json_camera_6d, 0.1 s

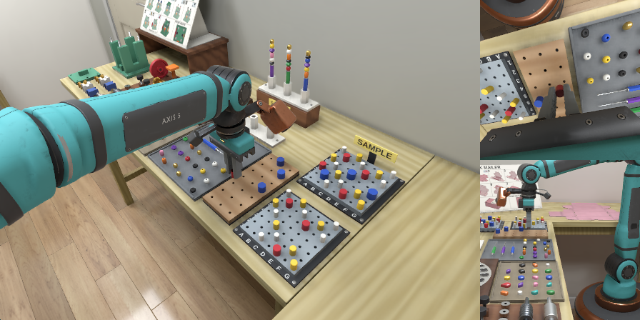R -15 27 767, 6 76 65, -66 -46 60, 15. Camera 565, -6 -76 -65
{"arm": {"position": [-0.015, 0.027, 0.767], "rotation": [-0.752, 0.458, -0.475, -0.657, -0.459, 0.598], "gripper": 0.015}}

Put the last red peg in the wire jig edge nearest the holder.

{"arm": {"position": [0.007, 0.043, 0.730], "rotation": [-0.752, 0.458, -0.475, -0.657, -0.458, 0.599], "gripper": 0.000}}
